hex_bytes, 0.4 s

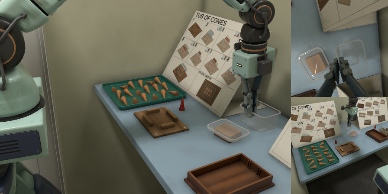R 302 406 791, 11 99 5, 88 -12 46, 3. Camera 476, 0 42 91, 100 0 0

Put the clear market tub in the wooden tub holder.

8724FD60A805805835FFF
